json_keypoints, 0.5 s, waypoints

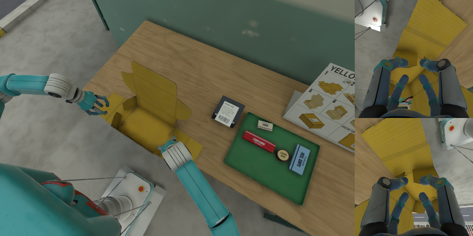R 445 -210 927, 20 30 -93, -36 91 21, 34, tips 0 -24 123, 24 0 123, 0 24 123, -24 0 123. L 455 161 926, 19 -28 -94, 40 90 -19, 35, tips 0 24 123, 24 0 123, 0 -24 123, -24 0 123. Base. Camera 337 -332 1632, 32 22 -92, 49 -87 -4
{"right": {"points": [421.6, -246.4, 1039.3, 455.2, -234.8, 921.5, 435.5, -185.8, 933.1], "thumb": [0.0, -23.9, 123.0], "index": [24.2, 0.0, 123.4], "middle": [0.0, 23.6, 123.4], "ring": [-23.9, 0.0, 123.2]}, "left": {"points": [432.4, 194.7, 1038.5, 466.0, 185.6, 920.4, 444.2, 136.3, 930.7], "thumb": [0.0, 24.2, 122.7], "index": [23.7, 0.0, 122.7], "middle": [0.0, -24.1, 122.8], "ring": [-23.7, 0.0, 122.8]}, "base": [0.0, 0.0, 0.000]}

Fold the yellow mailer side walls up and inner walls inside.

{"right": {"points": [363.5, -354.9, 1000.0, 425.9, -302.2, 908.1, 402.7, -259.8, 932.6], "thumb": [0.0, -23.7, 123.0], "index": [24.1, 0.0, 123.7], "middle": [0.0, 23.5, 123.5], "ring": [-24.6, 0.0, 122.6]}, "left": {"points": [377.6, 307.8, 1002.1, 439.0, 255.6, 909.1, 414.3, 212.8, 932.9], "thumb": [0.0, 24.5, 122.4], "index": [23.6, 0.0, 122.7], "middle": [0.0, -24.2, 122.9], "ring": [-23.9, 0.0, 122.8]}}
